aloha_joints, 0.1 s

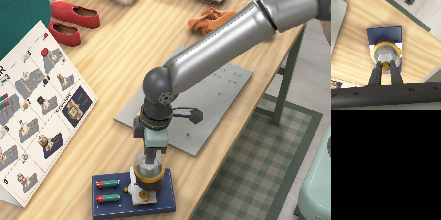R joints -28 27 13 97 -8 49 8, 479 342 168, 11 8 -99, -59 81 0, 17. Torso joints 515. Base. Camera 121 909 1027, 33 -60 -73, -87 -49 0
[-0.496, 0.476, 0.221, 1.688, -0.142, 0.853, 0.146, 0.15, 0.515, 0.000, 0.000, 0.000]

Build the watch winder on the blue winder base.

[-0.497, 0.480, 0.220, 1.691, -0.144, 0.846, 0.147, 0.00, 0.515, 0.000, 0.000, 0.000]
